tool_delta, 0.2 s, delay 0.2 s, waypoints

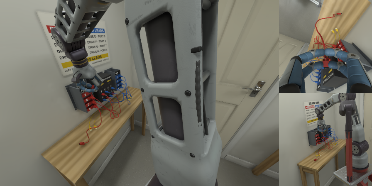R -251 257 466, -1 97 25, -100 0 -1, 0, tips 18 -7 131, 18 5 131, -18 14 131, -18 -13 130. Base. Camera 1414, 0 51 86, 100 0 0

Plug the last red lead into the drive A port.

R485476543487509439500t500518485i500473477m500474480r500525481 B500500500
